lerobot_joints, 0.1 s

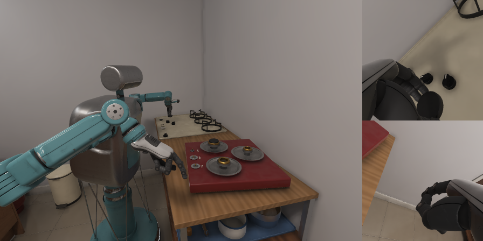R joints 124 102 -81 130 -97 86 -144, 403 -440 233, 0 0 -100, 99 -17 0, 0, tips 32 78 95, 29 110 121, 5 40 64. L joints 103 114 -87 115 55 -101 101, 274 658 128, 0 0 -100, 24 -97 -1, 41, tips 15 -18 124, 21 -75 125, 4 -74 125. Torso joints 194. Base. Camera 500 -856 529, -8 95 -29, 100 7 -5
{"right_j1.pos": 124.1, "right_j2.pos": 102.0, "right_j3.pos": -80.7, "right_j4.pos": 129.6, "right_j5.pos": -96.8, "right_j6.pos": 85.5, "right_j7.pos": -144.0, "right_grip.pos": 0, "right_thumb_x.pos": 32.4, "right_thumb_y.pos": 77.8, "right_thumb_z.pos": 94.8, "right_index_x.pos": 29.4, "right_index_y.pos": 110.4, "right_index_z.pos": 120.8, "right_middle_x.pos": 5.3, "right_middle_y.pos": 39.9, "right_middle_z.pos": 64.0, "left_j1.pos": 103.4, "left_j2.pos": 114.1, "left_j3.pos": -87.4, "left_j4.pos": 115.0, "left_j5.pos": 54.5, "left_j6.pos": -100.8, "left_j7.pos": 100.6, "left_grip.pos": 43, "left_thumb_x.pos": 15.0, "left_thumb_y.pos": -18.2, "left_thumb_z.pos": 124.2, "left_index_x.pos": 21.0, "left_index_y.pos": -75.1, "left_index_z.pos": 125.4, "left_middle_x.pos": 3.7, "left_middle_y.pos": -73.9, "left_middle_z.pos": 125.3, "t1.pos": 193.5, "forward.pos": 0.0, "left.pos": 0.0, "turn_left.pos": 0.0}

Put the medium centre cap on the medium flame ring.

{"right_j1.pos": 124.0, "right_j2.pos": 102.1, "right_j3.pos": -80.9, "right_j4.pos": 129.6, "right_j5.pos": -96.9, "right_j6.pos": 85.3, "right_j7.pos": -144.0, "right_grip.pos": 0, "right_thumb_x.pos": 32.3, "right_thumb_y.pos": 77.8, "right_thumb_z.pos": 94.8, "right_index_x.pos": 29.3, "right_index_y.pos": 110.3, "right_index_z.pos": 120.9, "right_middle_x.pos": 5.3, "right_middle_y.pos": 39.9, "right_middle_z.pos": 63.9, "left_j1.pos": 104.5, "left_j2.pos": 110.7, "left_j3.pos": -86.4, "left_j4.pos": 122.3, "left_j5.pos": 56.2, "left_j6.pos": -103.8, "left_j7.pos": 101.3, "left_grip.pos": 28, "left_thumb_x.pos": 16.1, "left_thumb_y.pos": -32.9, "left_thumb_z.pos": 121.6, "left_index_x.pos": 20.8, "left_index_y.pos": -64.7, "left_index_z.pos": 123.7, "left_middle_x.pos": 4.3, "left_middle_y.pos": -69.9, "left_middle_z.pos": 124.4, "t1.pos": 194.2, "forward.pos": 0.1, "left.pos": -0.1, "turn_left.pos": 0.0}
